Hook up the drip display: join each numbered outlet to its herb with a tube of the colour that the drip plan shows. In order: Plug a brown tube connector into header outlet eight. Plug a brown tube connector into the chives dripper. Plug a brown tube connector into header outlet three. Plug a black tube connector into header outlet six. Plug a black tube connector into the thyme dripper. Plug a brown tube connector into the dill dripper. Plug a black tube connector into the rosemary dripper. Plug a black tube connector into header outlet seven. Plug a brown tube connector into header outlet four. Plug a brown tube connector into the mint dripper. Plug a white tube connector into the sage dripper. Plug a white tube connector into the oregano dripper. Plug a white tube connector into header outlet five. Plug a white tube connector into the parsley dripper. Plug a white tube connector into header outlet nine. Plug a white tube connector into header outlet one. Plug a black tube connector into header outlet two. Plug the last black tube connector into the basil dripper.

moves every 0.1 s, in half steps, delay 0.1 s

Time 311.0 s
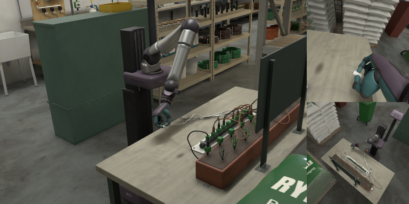C522 R507693627520590462412500453001t518535606i519558607m507545562r490543555l478542551e551576702

hold
hold
hold
hold
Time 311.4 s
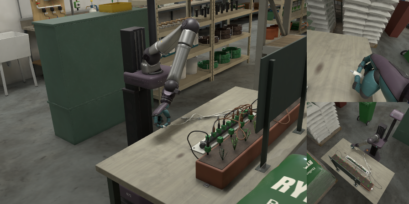C522 R507693627520590462412500453001t518535606i519558607m507545562r490543555l478542551e551576703

hold
hold
hold
hold
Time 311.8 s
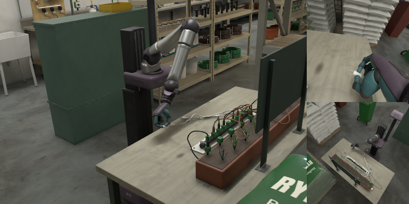C522 R507693627520590462412500453001t518535606i519558607m507545562r490543555l478542551e551576703

hold
hold
hold
hold
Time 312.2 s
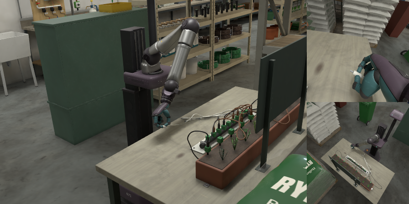C522 R507693627520590462412500453001t518535606i519558607m507545562r490543555l478542551e551576703

hold
hold
hold
hold
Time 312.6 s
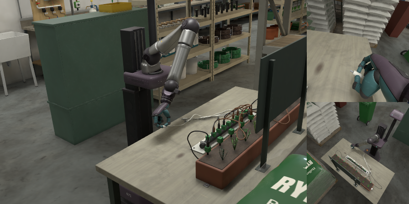C522 R507693627520590462412500453001t518535606i519558607m507545562r490543555l478542551e551576703

hold
hold
hold
hold
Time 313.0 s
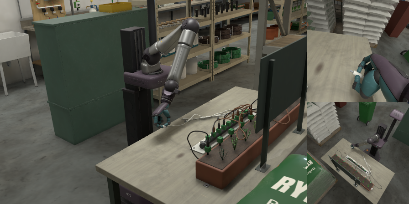C522 R507693627520590462412500453001t518535606i519558607m507545562r490543555l478542551e551576703

hold
hold
hold
hold
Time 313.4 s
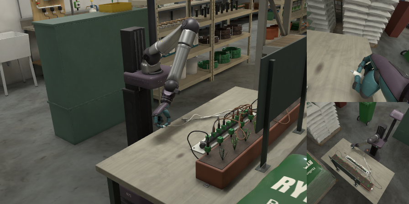C522 R507693627520590462412500453001t518535606i519558607m507545562r490543555l478542551e551576703

hold
hold
hold
hold
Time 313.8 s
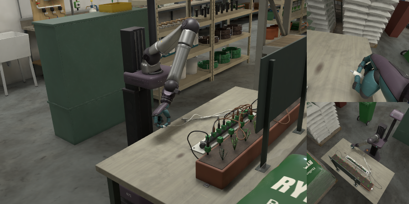C522 R507693627520590462412500453001t518535606i519557607m507545562r490543555l478542551e551576703

hold
hold
hold
hold
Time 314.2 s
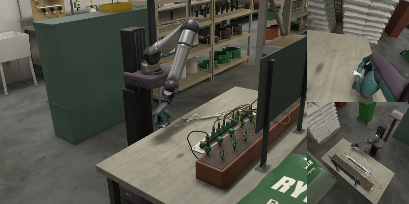C522 R507693627520590462412500453001t518535606i519557607m507545562r490543555l478542551e551576703

hold
hold
hold
hold
hold
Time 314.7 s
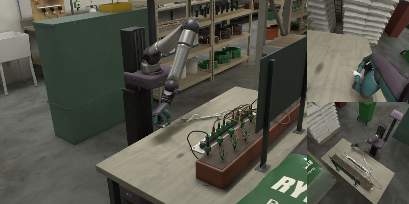C522 R507693627520590462412500453001t518535606i519557607m507545562r490543555l478542551e551576703

hold
hold
hold
hold
hold
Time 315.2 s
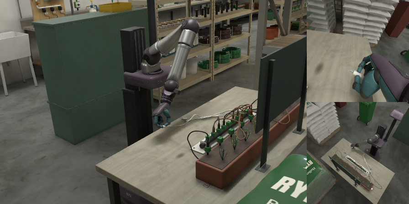C522 R507693627520590462412500453001t518535606i519557607m507545562r490543555l478542551e551576703

hold
hold
hold
hold
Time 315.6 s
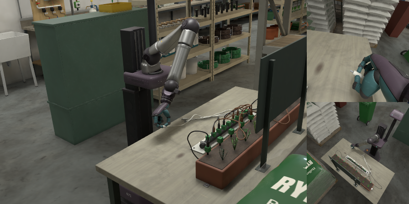C522 R507693627520590462412500453001t518535606i519557607m507545562r490543555l478542551e551576703

hold
hold
hold
hold
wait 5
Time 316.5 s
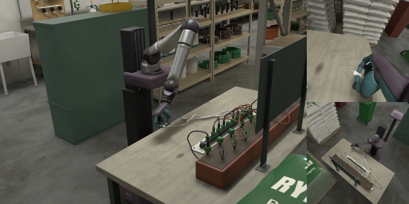C522 R507693627520590462412500453001t518535606i519557607m507545562r490543555l478542551e551576703

hold
hold
hold
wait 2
R484500481
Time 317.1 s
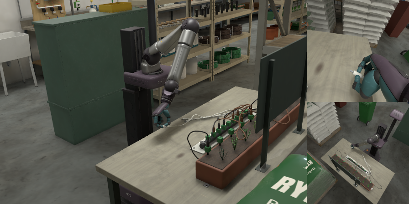C522 R507693627520590462412500453001t518535606i519557607m507545562r490543555l478542551e551576703

R465502457
R443502431500504500500
R435504418500506500500
R447502435500506500500
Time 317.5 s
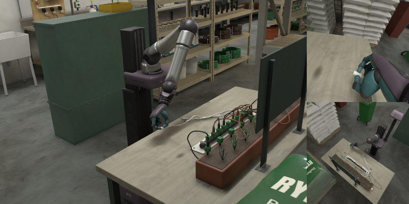C522 R503693622520590462412500453001t518535606i519557607m507545562r490543555l478542551e547576697

hold
Rt501507497
R496498498
hold
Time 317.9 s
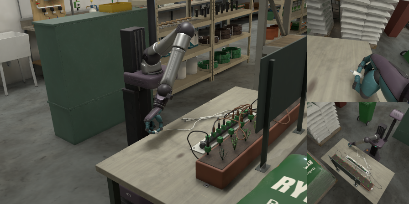C522 R497693613519591462410500456001t518535606i519558607m507545562r490543555l478542551e543579691

hold
hold
R473500468500504500500
R447502433500508500500
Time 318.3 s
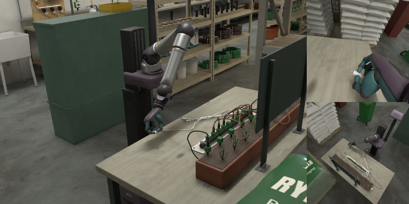C522 R496693613519591462410500456001t518535606i519558607m507545562r490543555l478542551e543579691

R426502404500510500500
R426502400500508500500
R446500427500506500500t501508497
R469498461
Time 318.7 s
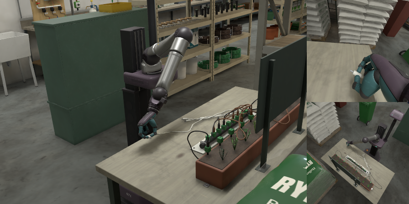C522 R487694601517591461408500460001t518535606i519557607m507545562r490543555l478542551e539585684

Rt501510496i501490494
Rt501507497i501492495
hold
hold
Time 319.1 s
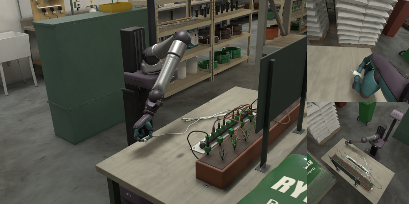C522 R483694596516591461408500461001t519536606i518558607m507545562r490543555l478542551e537588681

hold
hold
R502500502
hold
hold
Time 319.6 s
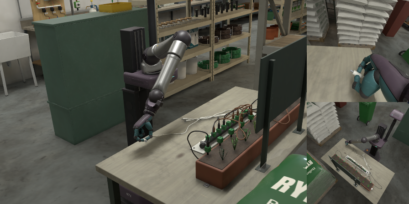C522 R483694596516591461408500461001t519535606i519558607m507545562r490543555l478542551e537588681

R500498502
hold
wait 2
R475498466
R452498430
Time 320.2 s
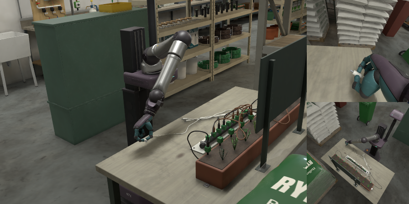C522 R483694595516591461408500461001t519535606i519558607m507545562r490543555l478542551e537588680

R432498400
R432498396t500509496i502491494
R450498424t500511495i502489493
Rt500512494i502487492
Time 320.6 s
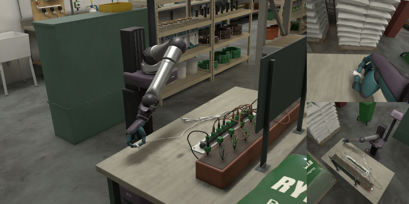C522 R474694580516591461408500461001t519536606i520558607m507545562r490543555l478542551e530595674

Rt501514492i502486490
Rt501510495i502489493
Rt500506497i501492495
hold
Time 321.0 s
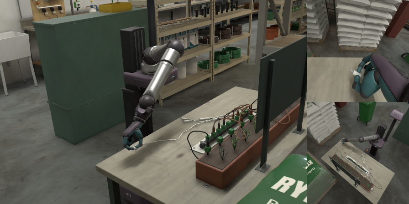C522 R472694577516591461408500461001t518536606i522557608m507545562r490543555l478542551e527598671

Ri498492495
R496498496t501507497
R482498470
R466498445500498500500
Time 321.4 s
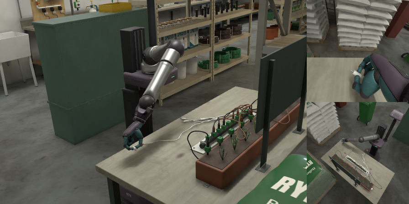C522 R471694577516591461408500461001t518535606i519557607m507545562r490543555l478542551e527598671

R459498432
R461498439t500508496
R475498460t500510495i502490494
Rt501512494i503488493
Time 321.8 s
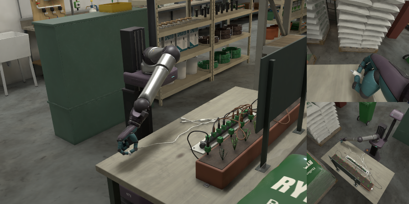C522 R465694566517591462408500460001t518535606i519557607m507545562r490543555l478542551e520606666

R496496496t500507497i501493496
hold
hold
hold
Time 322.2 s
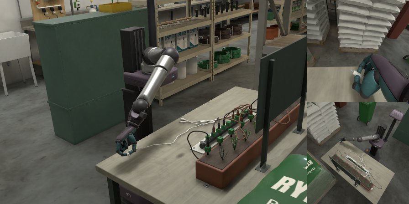C522 R465694565517591461408500460001t518535606i518557607m507545562r490543555l478542551e519606666

hold
hold
hold
hold
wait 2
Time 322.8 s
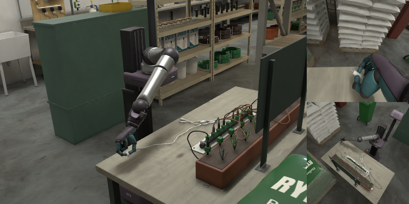C522 R465694565517591461408500460001t518535606i518557607m507545562r490543555l478542551e519606666

hold
hold
hold
hold
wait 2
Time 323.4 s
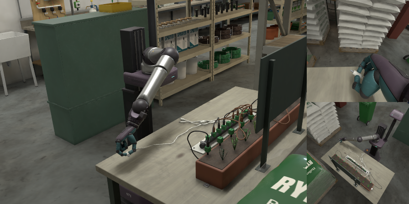C522 R465694565517591461408500460001t518535606i518557607m507545562r490543555l478542551e519606666

hold
hold
hold
hold
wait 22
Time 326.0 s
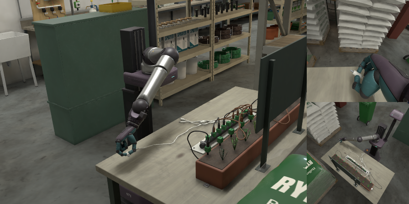C522 R465694565517591461408500460001t518535606i518557607m507545562r490543555l478542551e519606666

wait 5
Rt499507497i502492495
hold
hold
hold
hold
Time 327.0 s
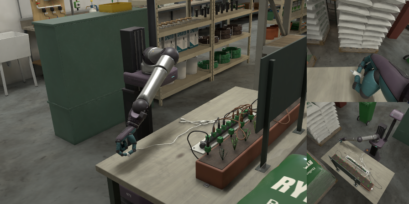C522 R465694565517591461408500460001t518535606i519557608m507545562r490543555l478542551e519606666

hold
hold
hold
hold
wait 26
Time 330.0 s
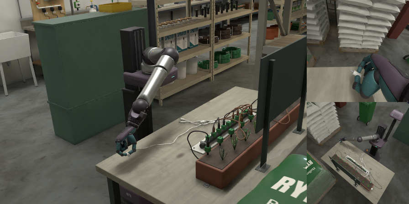C522 R465694565517591461408500460001t518535606i519557608m507545562r490543555l478542551e519606666

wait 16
Rt501507496
hold
hold
hold
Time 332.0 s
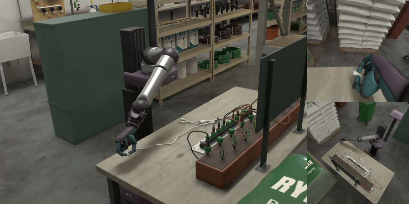C522 R465694565517591461408500460001t518535606i519557607m507545562r490543555l478542551e519606666

hold
hold
hold
hold
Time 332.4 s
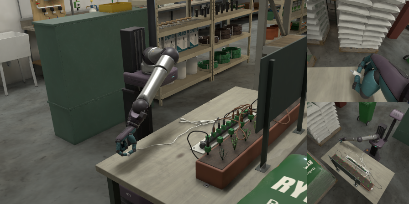C522 R465694565517591461408500460001t518535606i519557607m507545562r490543555l478542551e519606666

hold
hold
hold
hold
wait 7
